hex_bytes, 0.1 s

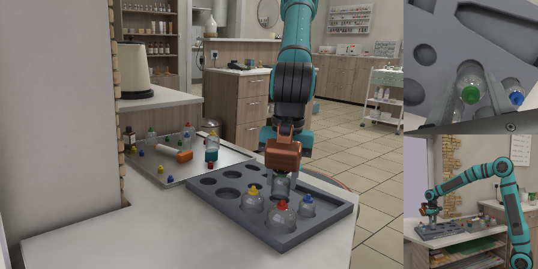R 188 306 634, 0 100 0, 95 0 -32, 41. Camera 1096, 1 30 95, 100 -2 0

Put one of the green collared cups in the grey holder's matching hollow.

7FF80084B800800800B84
